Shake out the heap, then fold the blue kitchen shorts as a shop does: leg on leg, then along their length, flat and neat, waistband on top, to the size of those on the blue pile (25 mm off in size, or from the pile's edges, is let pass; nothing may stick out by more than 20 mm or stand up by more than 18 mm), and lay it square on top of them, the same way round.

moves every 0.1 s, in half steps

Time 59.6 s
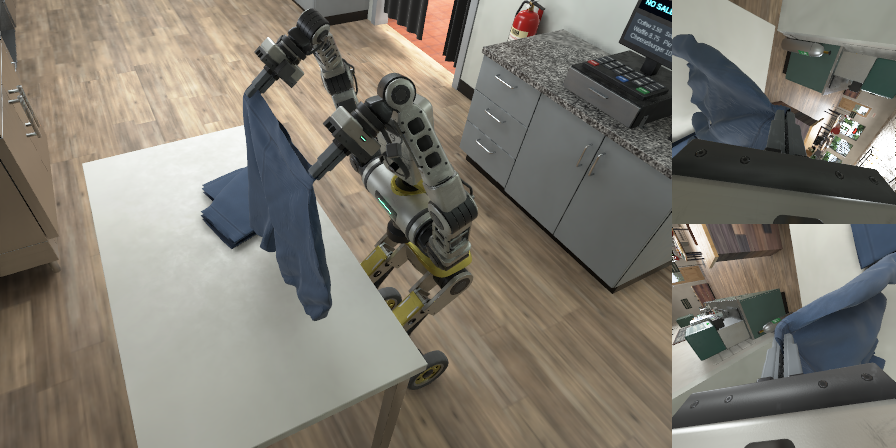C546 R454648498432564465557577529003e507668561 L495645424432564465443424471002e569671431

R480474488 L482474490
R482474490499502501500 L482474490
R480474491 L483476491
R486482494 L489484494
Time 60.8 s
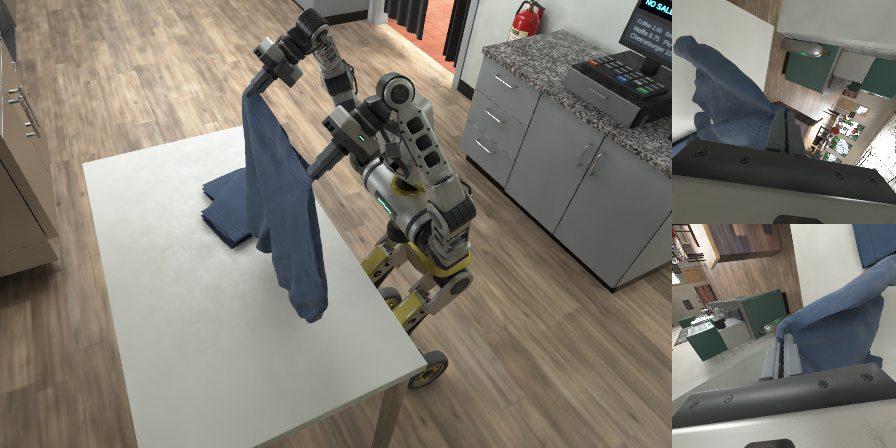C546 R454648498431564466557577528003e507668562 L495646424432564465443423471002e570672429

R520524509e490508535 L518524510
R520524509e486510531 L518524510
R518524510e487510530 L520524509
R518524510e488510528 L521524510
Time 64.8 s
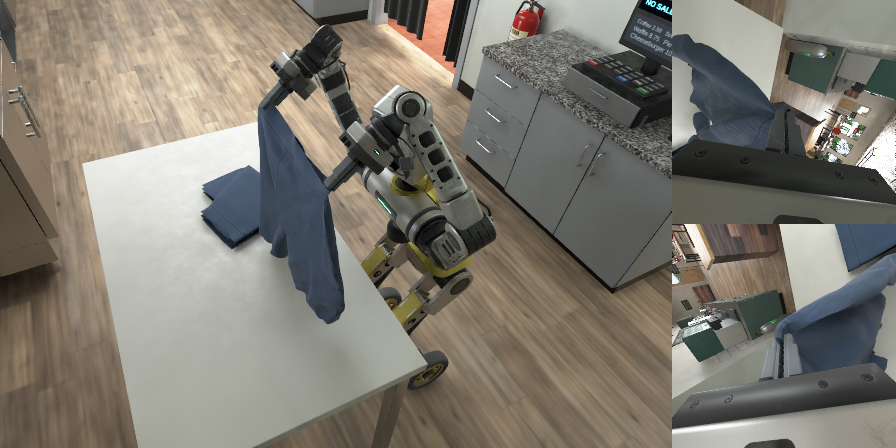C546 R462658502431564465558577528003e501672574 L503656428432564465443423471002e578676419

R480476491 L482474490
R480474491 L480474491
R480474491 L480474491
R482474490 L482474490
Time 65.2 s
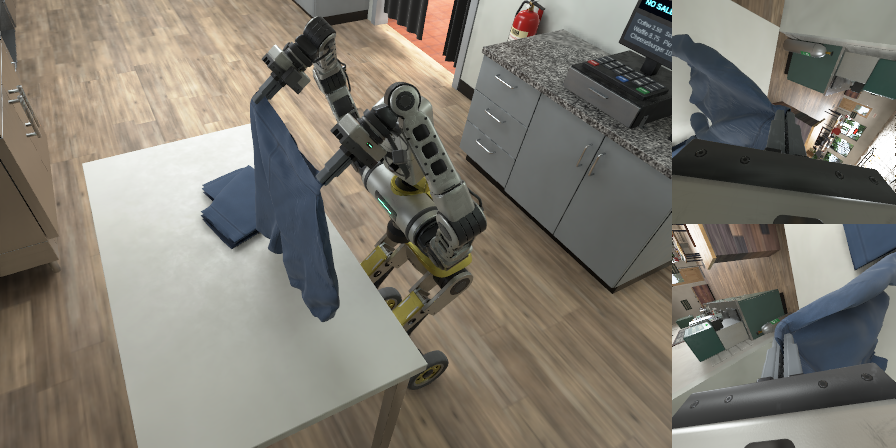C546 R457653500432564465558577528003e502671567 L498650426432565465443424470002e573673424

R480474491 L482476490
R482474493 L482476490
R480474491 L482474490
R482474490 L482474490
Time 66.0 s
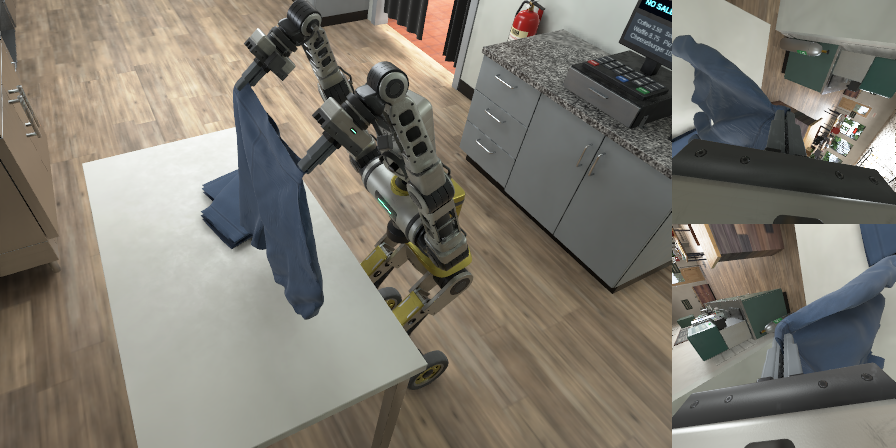C546 R449642496432564465558577528003e507670544 L490640422432565466442424471002e558670447

R500496500 Le499500501
R508506506 L508504500
R515516507 L514516506
R518524510 L520524509
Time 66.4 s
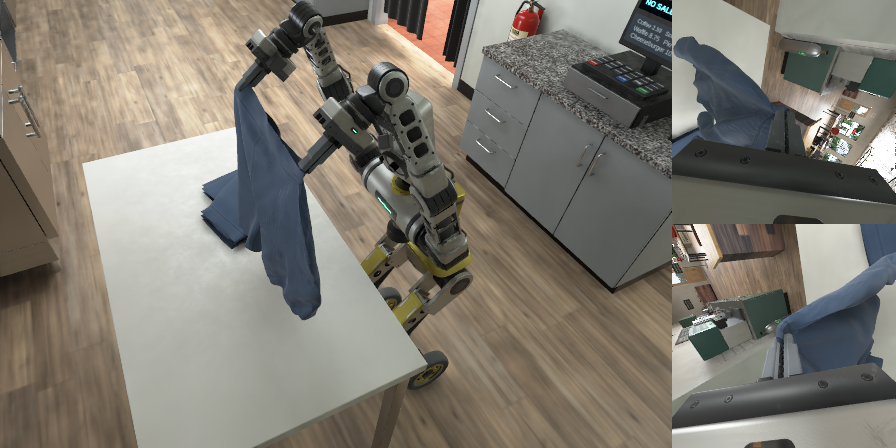C546 R450644496431564466557577529003e505669551 L491641422432564465443423471002e562670439

R521524510 L521526510e542508445
R520524512 L520526512e536508459
R518524510 L521524510
R514518509 L515518507
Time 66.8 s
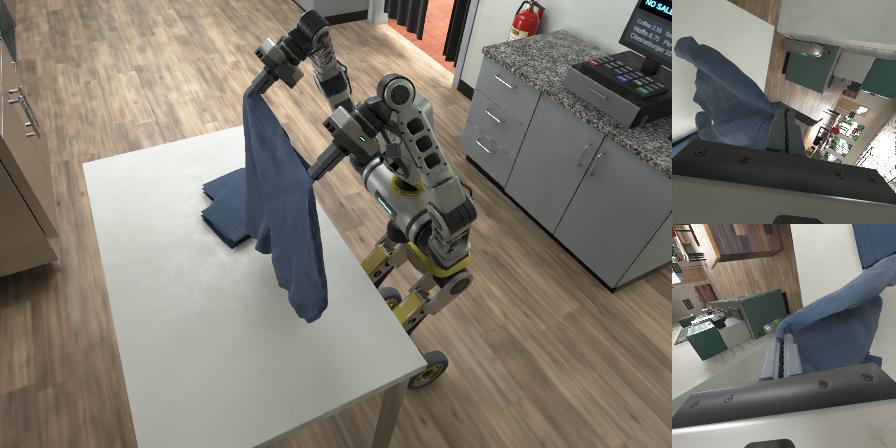C546 R455650498431564465557577528003e502670562 L496647424432564465443423471002e570672428

hold
hold
hold
L500500500
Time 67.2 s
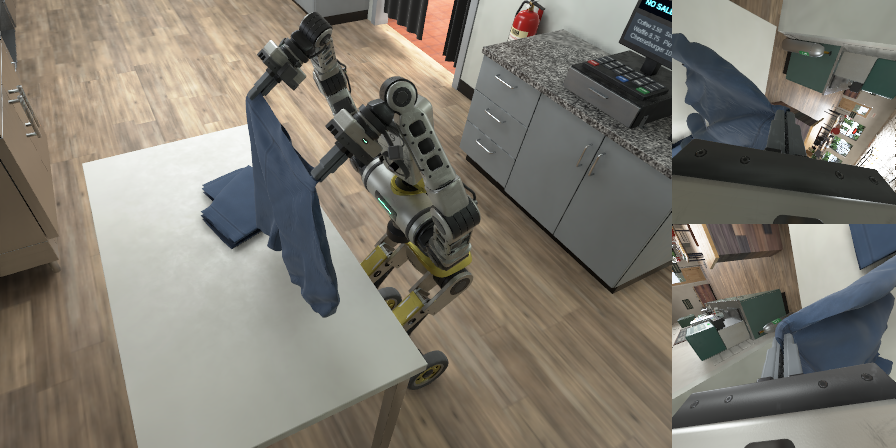C546 R455651499431564465557577528003e502670564 L496648425432564465443423471002e571672427

hold
hold
hold
hold
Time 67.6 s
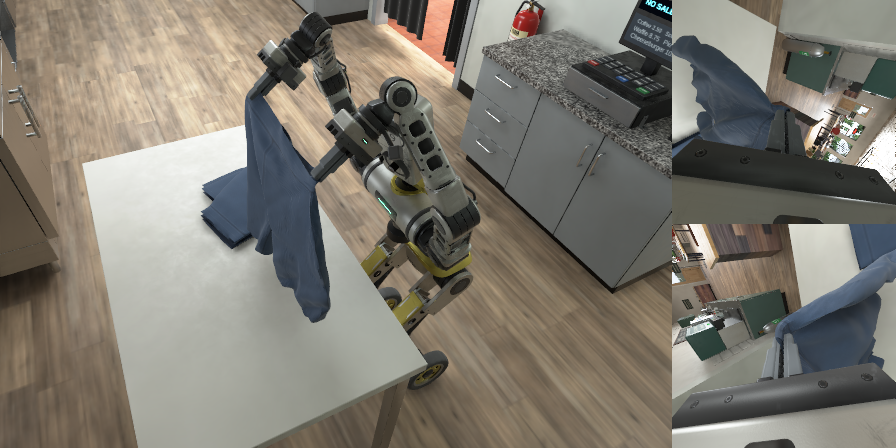C546 R455651499431564465557577528003e502670564 L496648425432564465443423471002e571672427

hold
hold
B499500500
B492500502
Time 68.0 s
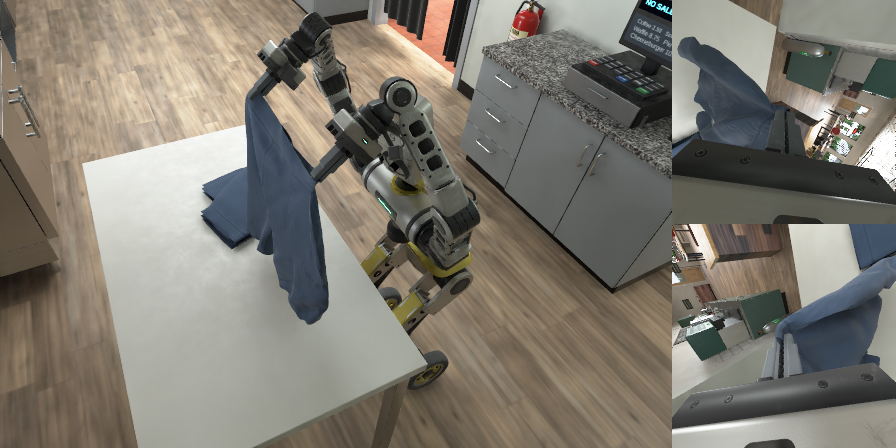C546 R455651499431564465557577529003e502670564 L496648425432564465443423471002e571672427

B481500506
B467500511
B455499514
B446499517
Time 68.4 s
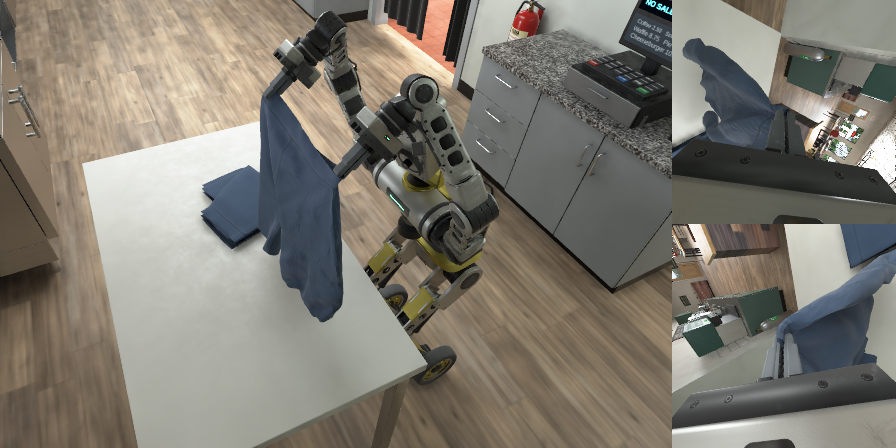C546 R465651501432564464557577530003e512670568 L507648428433565464443424469002e585672433

B441499518
B440499519
B441499519
B445499517
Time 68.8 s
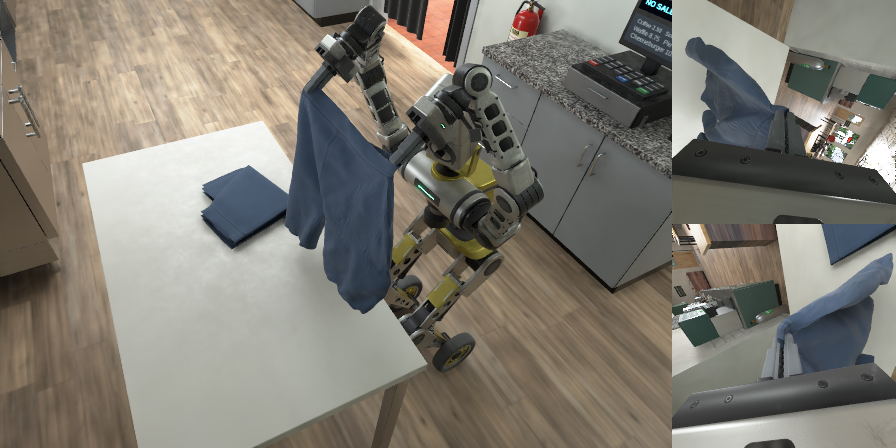C546 R492650509434564460554577533003e532670578 L539648439435564459446423466002e613672447

B453499515
B464500512
B476500508
B489500503
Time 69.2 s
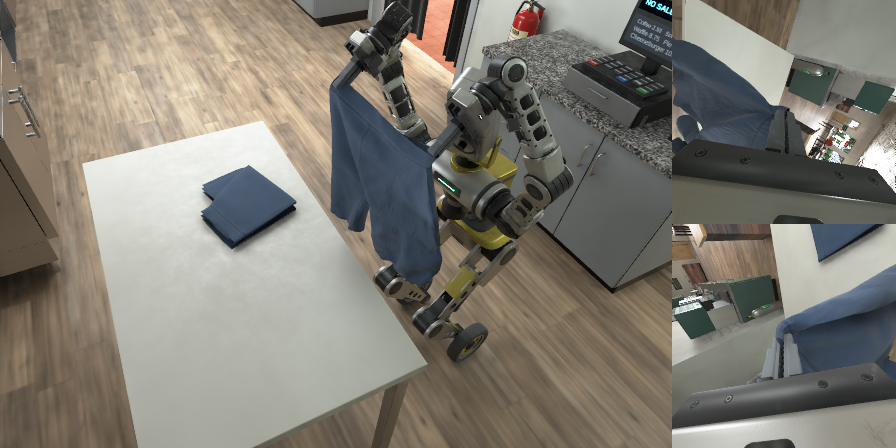C546 R507650514436564457553577535003e545670584 L557648446436564457447423464002e630672457

hold
hold
hold
hold
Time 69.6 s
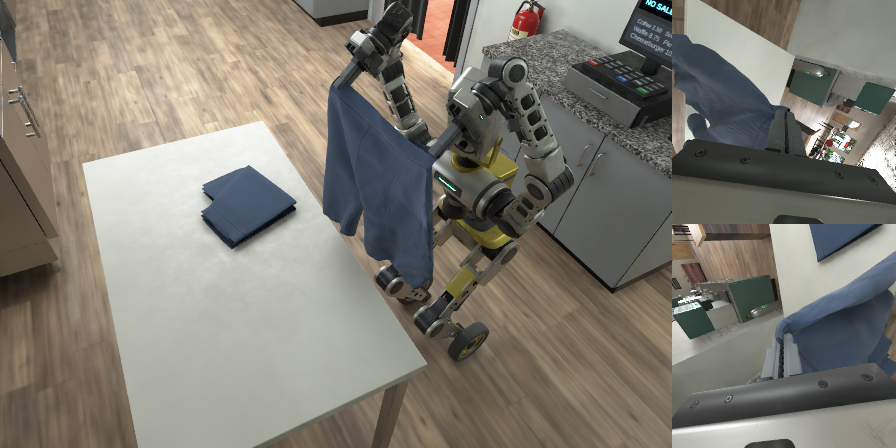C546 R507651514436564457553577535003e545670584 L557648446437564457447423464002e630672457

hold
hold
R500500500
hold
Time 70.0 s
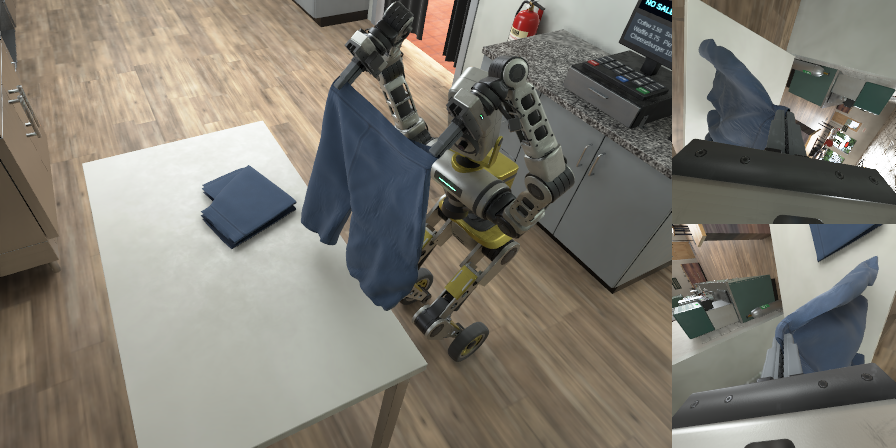C546 R507651514436564457553577535003e545670585 L557648446437564457447423464002e630672457

hold
hold
hold
hold
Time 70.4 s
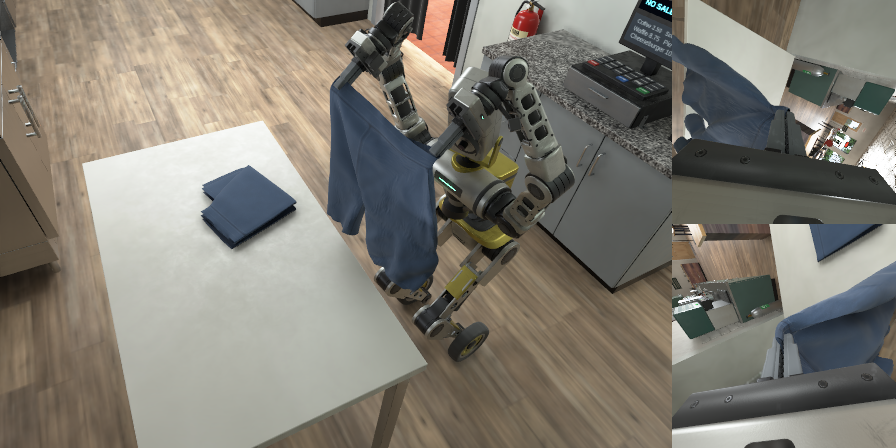C546 R507651514436564457553577535003e545670585 L557648446437564457447423464002e630672457

hold
hold
hold
hold
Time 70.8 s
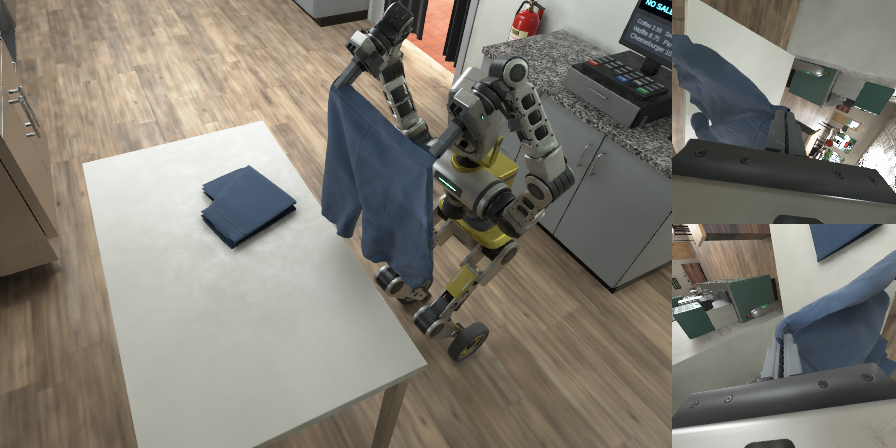C546 R507651514436564457553577535003e545670585 L557648446437564457447423464002e630672457

hold
hold
hold
hold
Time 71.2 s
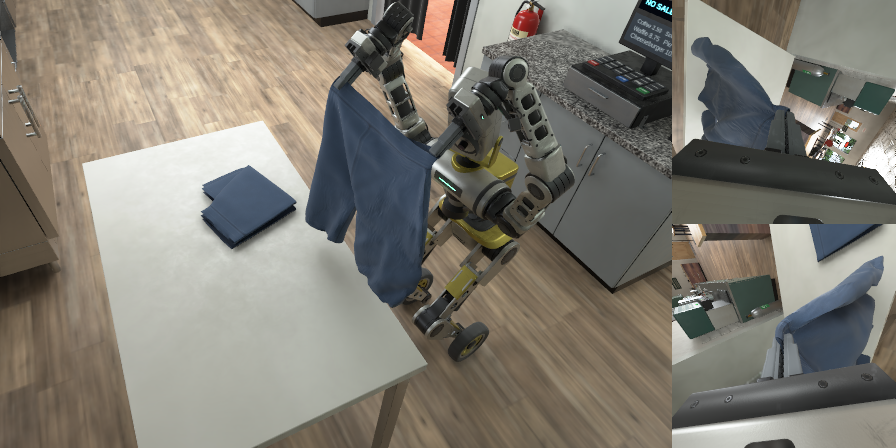C546 R507651514436564457553577535003e545670585 L557648446437564457447423464002e630672457

hold
hold
hold
hold
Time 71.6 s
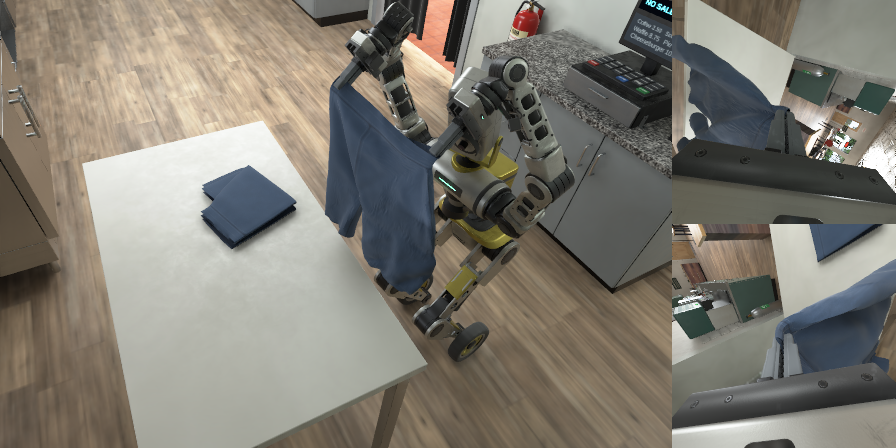C546 R507651514436564457553577535003e545670585 L557648446437564457447423464002e630672457

hold
hold
hold
hold
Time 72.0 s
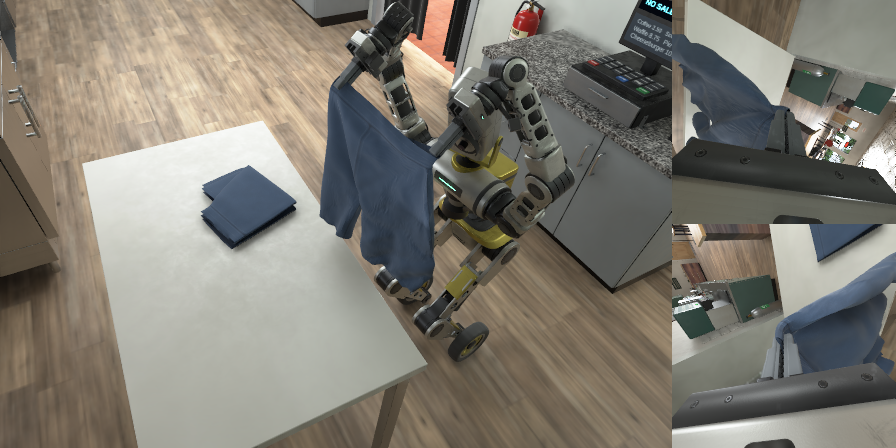C546 R507651514436564457553577535003e545670585 L557648446437564457447423464002e630672457

hold
hold
hold
R503500503 L504500501
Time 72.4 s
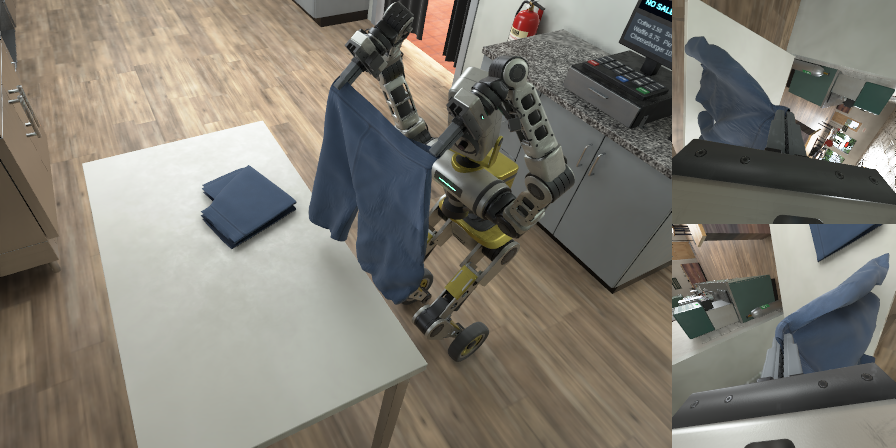C546 R507651514436564457553577535003e545670585 L557648446437564457447423464002e630672457

R508500506 L508500506501500499500
R514500509501500499500 L515500510
R518502510503500497500 L521502513501498496500
R524504513503500497500 L527506513503498494500
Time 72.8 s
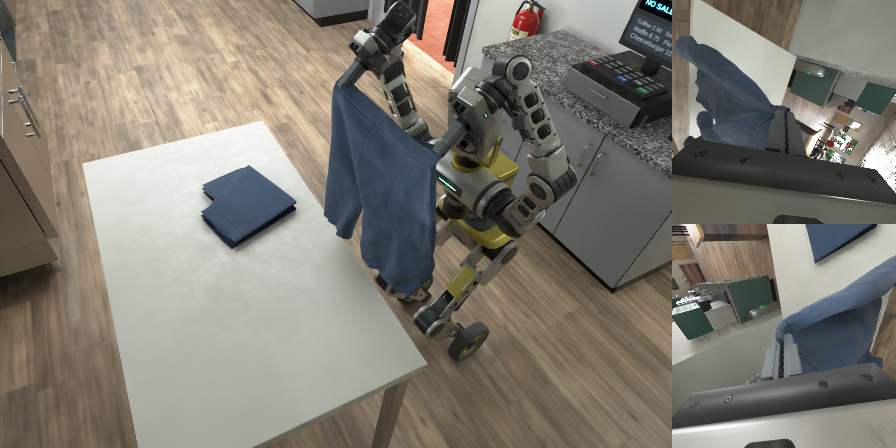C546 R510651516437565458554576536003e546670586 L560648448438566457446425463002e632672457

R527508516504498496500 L530508516504500496500
R527510516503498494500 L530510516504500496500
R525514514503500494500 L528512514503498494500
R521518513504500496500 L524516513503498494500
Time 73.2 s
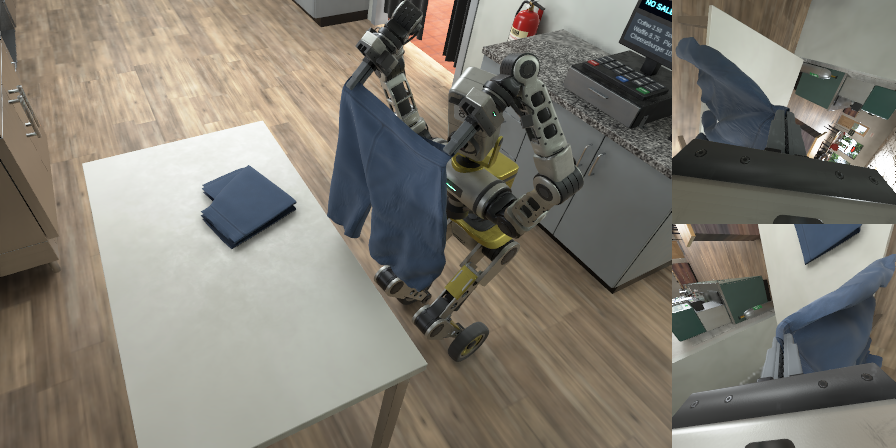C546 R516653519440568459557573538003e546670589 L566651451440569459443427461002e635672456

R520518512506498494500 L523516509504500496500
R517520509504498493500 L520518506504500493500
R514524506504500493500 L514522506506500492500
R511532506507500490500 L511532506507500490500
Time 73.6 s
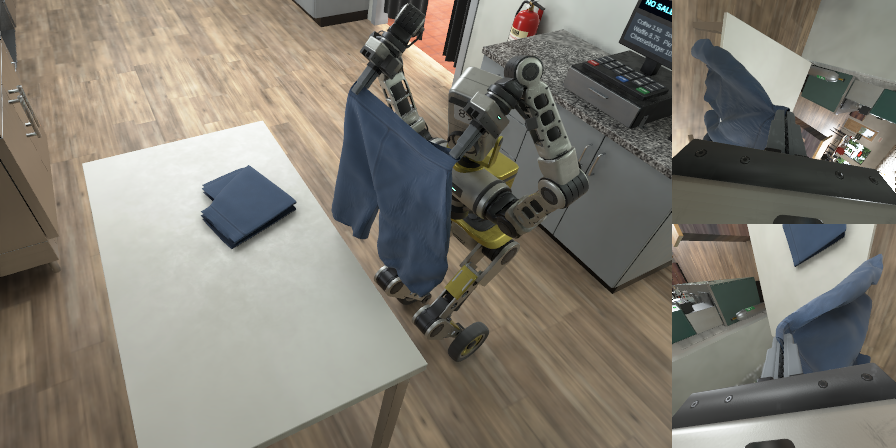C546 R519658521443572461560569541003e545671592 L570655453444573461440431459002e638674454

R513542504509500489500 L511542503507500490500
R511554503509500489500 L511552500509500489500
R510562504509500489500 L510560502509500489500
R510568504509500489500e480516522 L508566500507500487500
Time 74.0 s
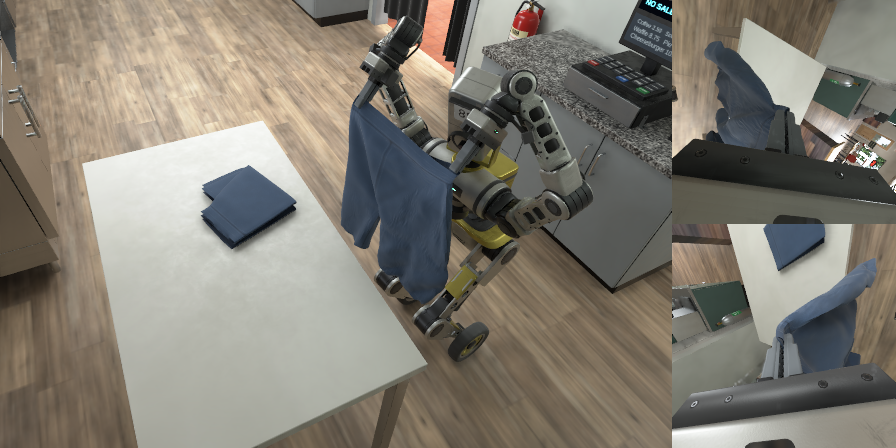C546 R522668522448578465564562544003e541674594 L573664453449578465436438455002e640678447

R510572504507500487500e479516521 L510570499509500486500e517524469
R508574503507500487500e476518518 L510574499510500487500
R506574503509500489500e476520515 L507574499509500489500
R506572503509500489500e479520512 L506572500509500489500
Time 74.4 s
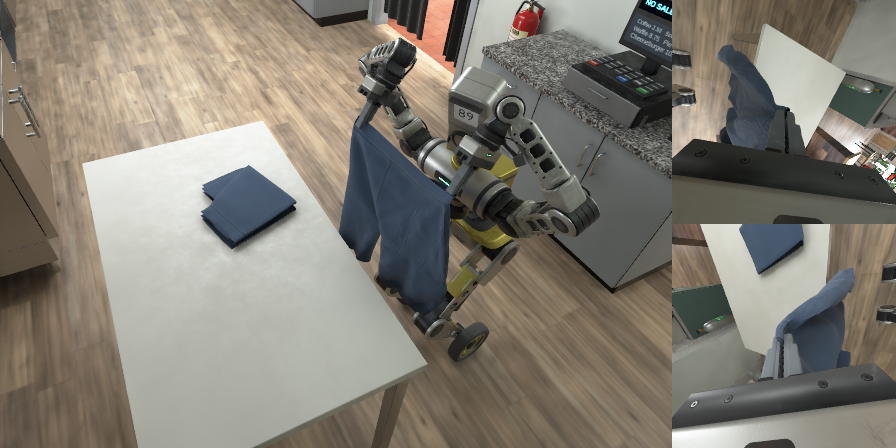C546 R524686522456585470570553548003e536678599 L574682453457585470430448452002e643684440

R504570504507500487500e479518510 L506570500509500489500
R503568503509500486500e479518507 L506566500507500487500
R503568503510500487500e479518504 L503566500509498486500
R503568503510500487500e480518503 L503566500509498486500
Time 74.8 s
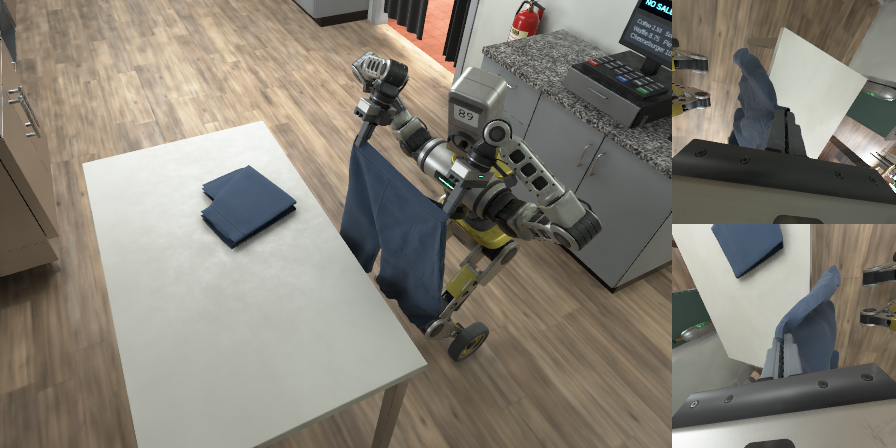C546 R524702523465590476574543551003e531682601 L575698453465591475426457448002e645689435

R503568503509500489500e480518503 L503568500510500487500
R503568503509500489500e479520501 L501568501510500487500
R503570503509500486500e479520498 L500568500507500487500
R501570501509500486500e479520498 L500568500507500487500
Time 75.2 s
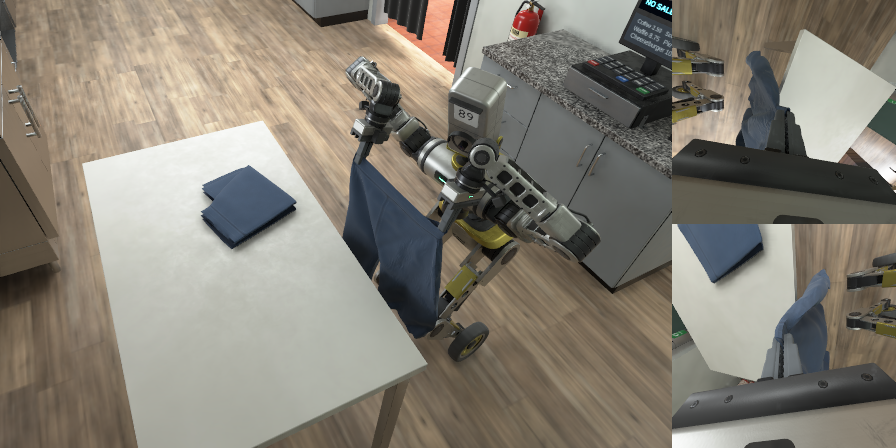C546 R525717523473595482578532554003e527686601 L575713453474595481422468446002e645695431

R503568503509500489500e480518497 L503568500510500487500
R503566503509500489500e482518496 L503566500510500487500
R503564503509500486500e480520494 L500564500509500489500
R501564501509500486500e480520491 L500562500507500487500
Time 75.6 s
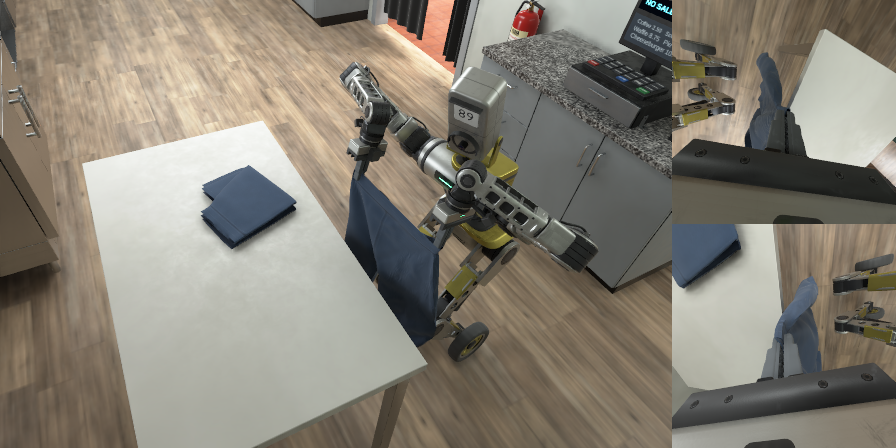C546 R526733524483598488580521555003e522690600 L576728453483598488420479444002e644700427

R501562501509500489500e482518490 L500562500507500487500
R501560501507500490500e483518491 L499562499507500490500
R500560500504500493500e485520493 L497560497506500492500
R496564499504500493500e483522491 L496562496504500493500
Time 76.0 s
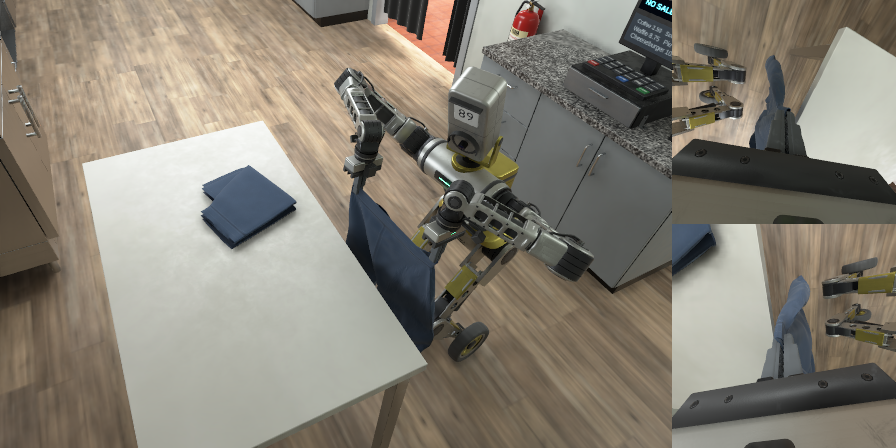C546 R526747524490599493582512556003e518695598 L575742453491599493419489443002e643705425

R494564497504500493500e482522487 L493564496503500494500
R493562496504500496500e483520486 L492562494504500496500
R490558496504500496500e485520484 L492558494506500494500
R490552493504500493500e485520484 L492552491504500493500
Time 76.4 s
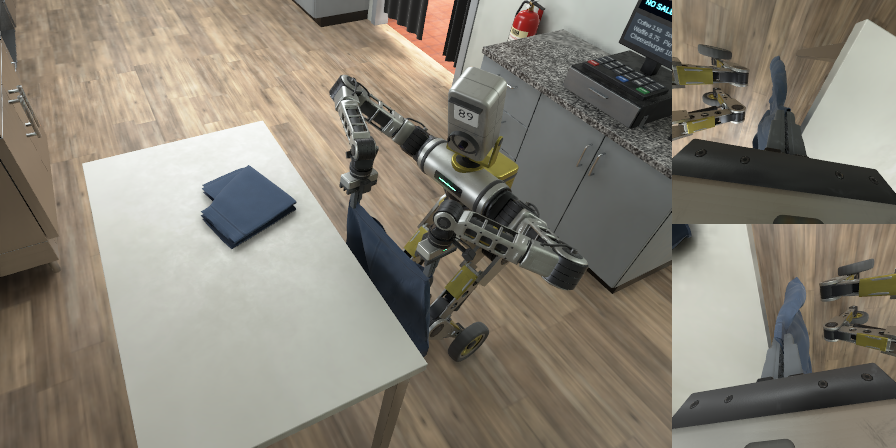C546 R524761523494600496582507557003e515699595 L574756452495600497418494443002e641710422

R487546493504500493500e486518483 L487546490504500493500
R486536491504500496500 L487536490503500494500
R486528491504500496500 L486526489503500494500
R483520488 L482520487
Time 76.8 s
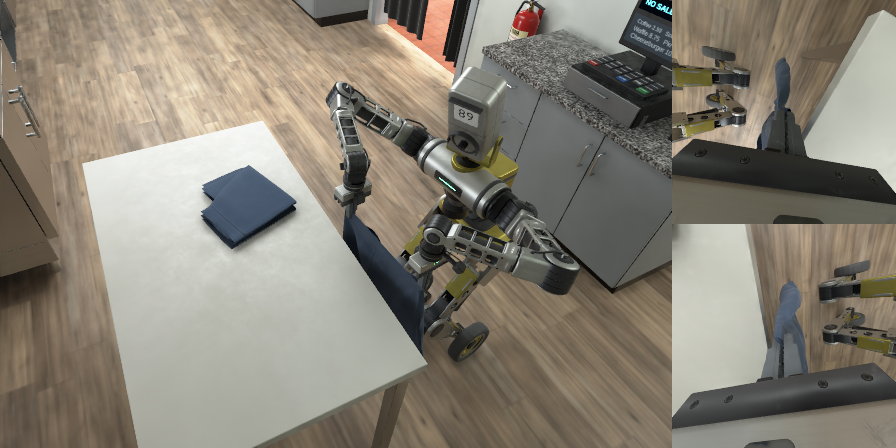C546 R522769521498600499582502557003e512703591 L571764450499600499418499443002e637713421

R476514484 L476516484
R472512480 L472512480
R468512478 L469510477
R463510477 L465510476
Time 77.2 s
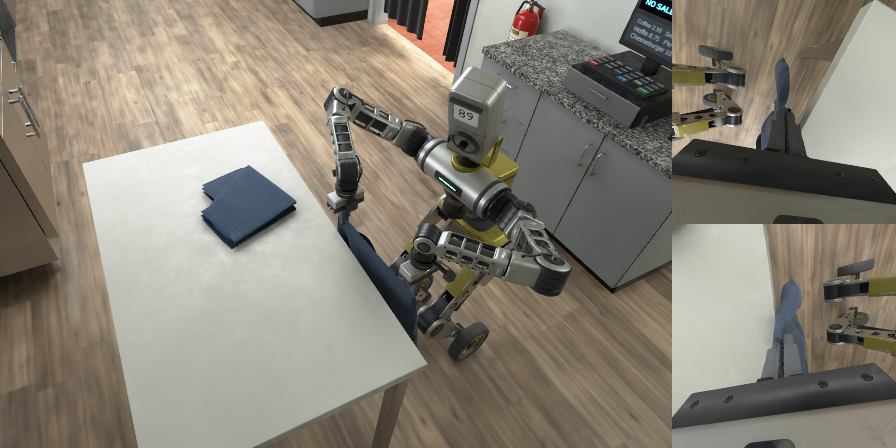C546 R515772516499600500582501557003e510705587 L564768446500600500418500443002e632714421

R461508474 L462508473
R459506473 L461506471
R459504473 L461504471
R461502474e499504473 L462502473
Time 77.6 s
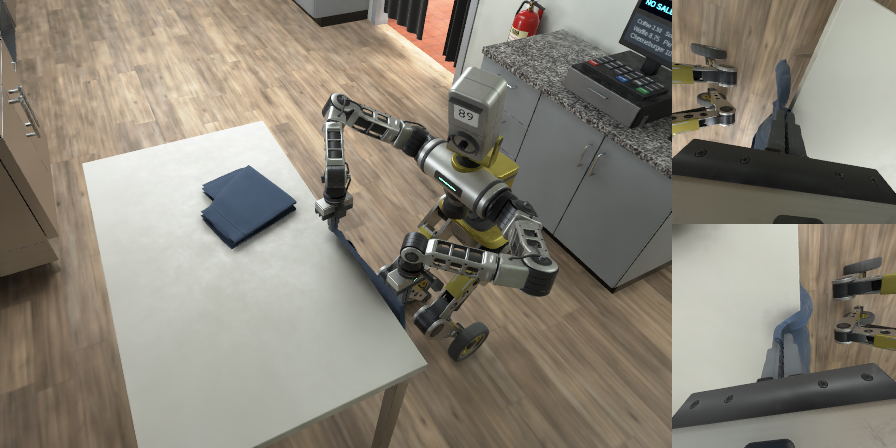C546 R507774510499600500582500557003e509708582 L556769440500600500418500443002e626715422

R462500473499500501500e500502475 L464502474499500501500
R464500474497500503500e499506476 L464500474497500503500
R462500476e500506477 L464500474497500503500
R461500474497500506500 L464498474497500506500
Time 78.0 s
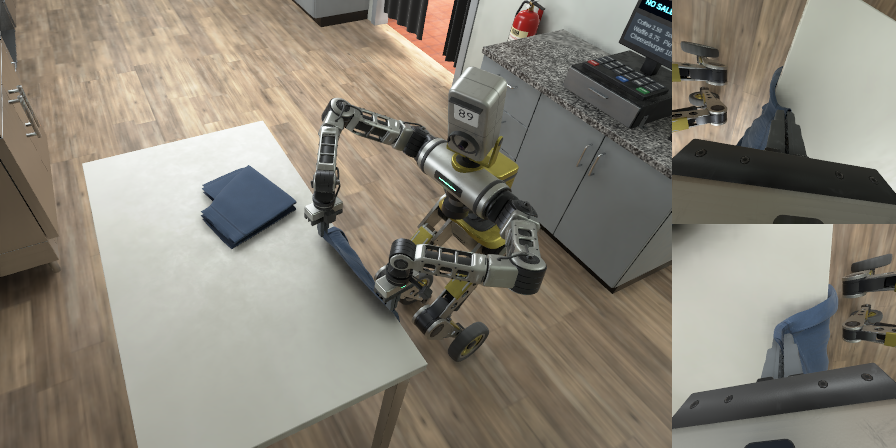C546 R498774505498600499582502557003e509709576 L548770434499600499418499443002e620716424

R461500474497500506500 L464498474e477496508
R461498474497500506500 L464500474497500503500
R461498474 L462500473496500504500
R462500473497500503500 L464500471496500504500
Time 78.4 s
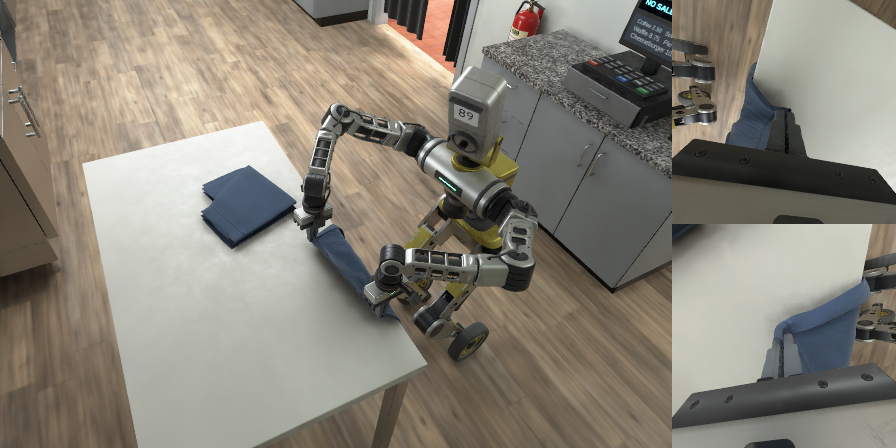C546 R491774500496600497582505557003e509711570 L540770429496600497418495443002e614716426

R461500474496500504500 L462500473496500504500
R461500474497500506500 L462500473
R461500474497500506500 L462500473497500503500
R459500473497500506500 L462500473497500506500
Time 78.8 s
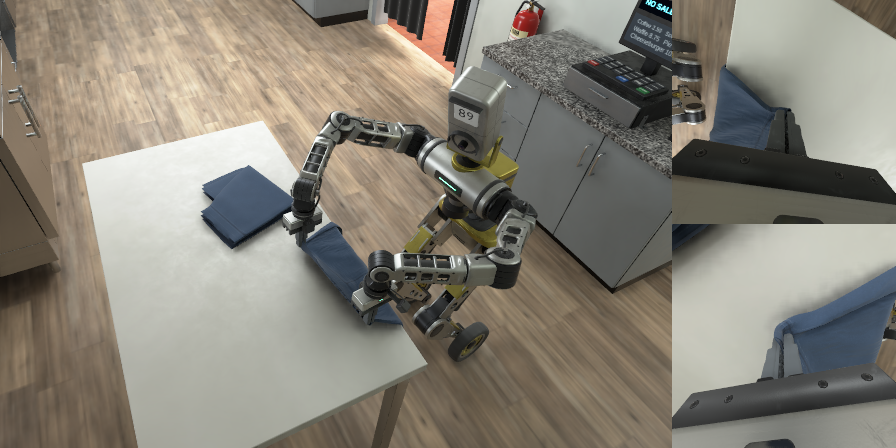C546 R482774493493600495582509557003e509714564 L531770422493600495418492443002e607717428

R459500473497500506500 L462500473497500506500
R461498471497500506500 L462500473496500504500
R462500476 L464498474
R466500480497500503500 L469498477497500503500
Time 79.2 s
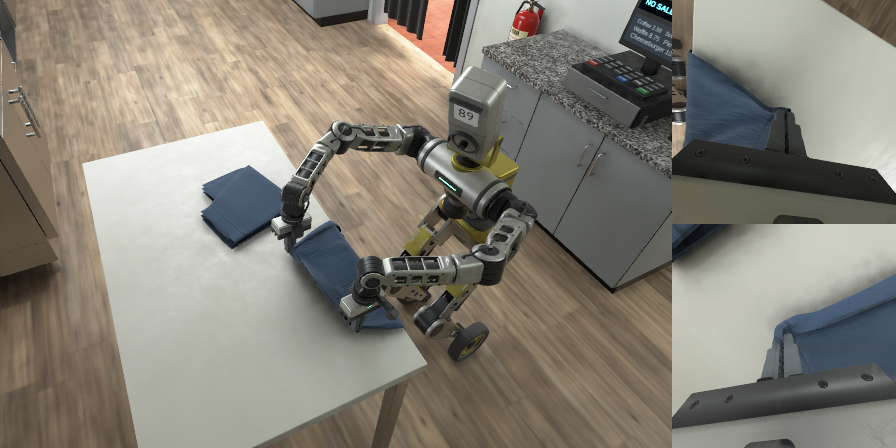C546 R473774487490599493582512557003e511717555 L523769417490599494418488443002e599719433

R472500483496500504500 L476500481497500503500
R480498486499500504500 L483500486
R486498491 L487500490
R493500496
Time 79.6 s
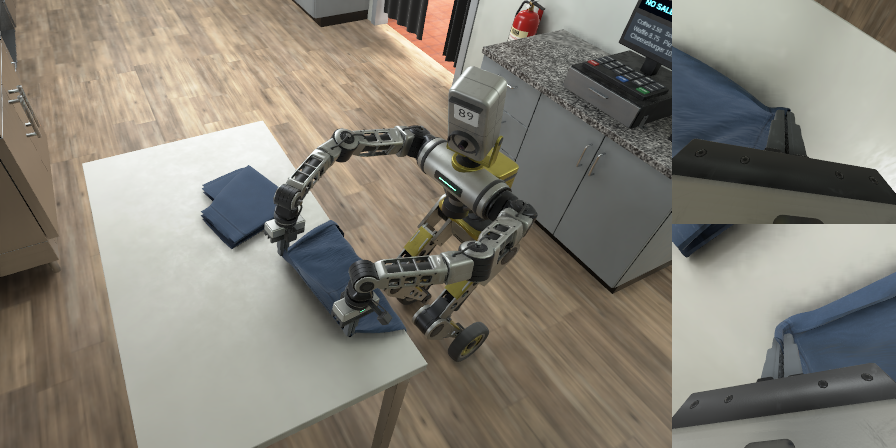C546 R469774484489599492581514557003e513720550 L519769414489599493419487444002e594721436

L499500499499500501500
hold
hold
hold
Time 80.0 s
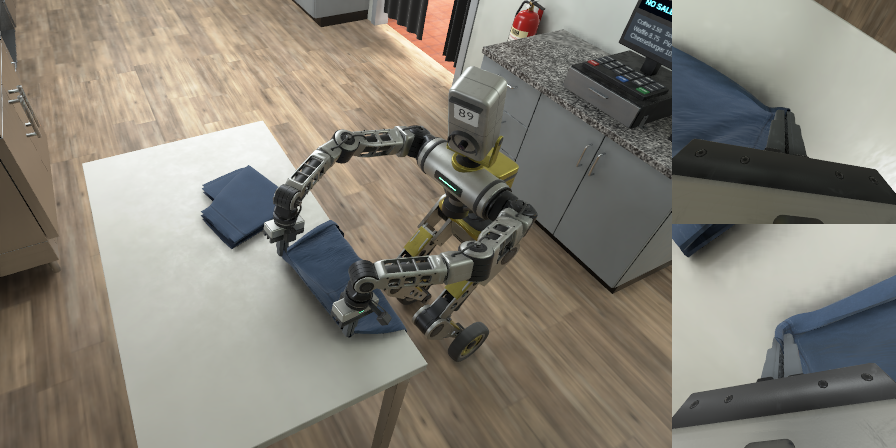C546 R469774484488599492581514556003e513720549 L518770413488599492419486444002e594721436

hold
hold
hold
hold
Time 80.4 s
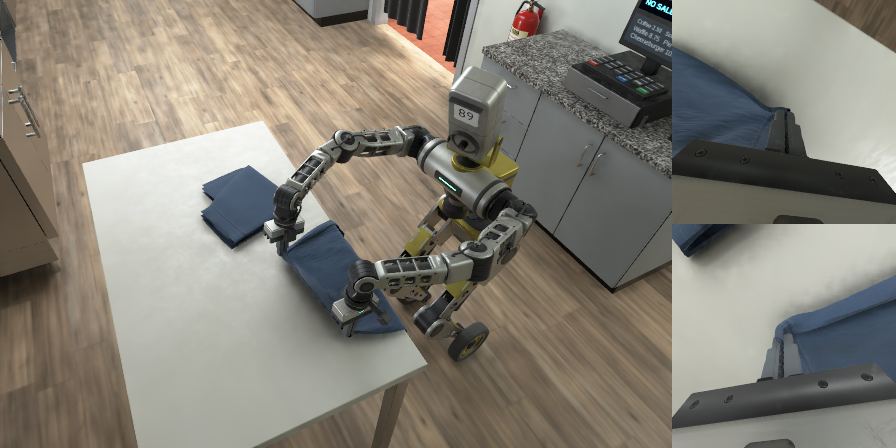C546 R469774484488599492581514556003e513720549 L518770413488599492419486444002e594721436

B502500500
B509500500
B520500500
B533500500
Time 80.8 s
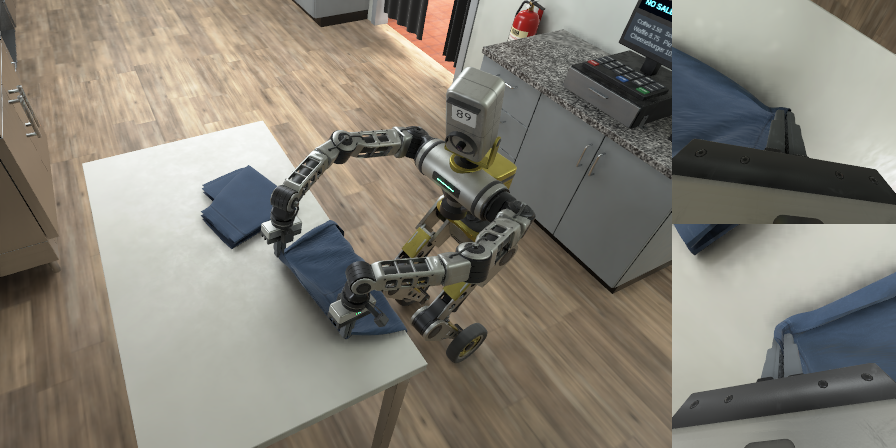C546 R465774482488599492581514556003e510720547 L515769411488599492419486444002e591721433

B544500500
B553500500
B558500500
B562500499
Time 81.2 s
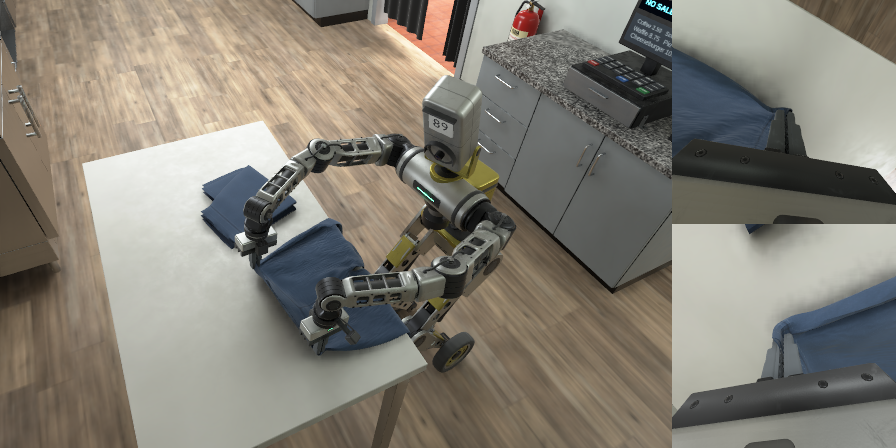C546 R447774469488599492581514556003e491720534 L496769398488599492419486444002e573721421

B562500499
B560500500
B556500500
B549500500
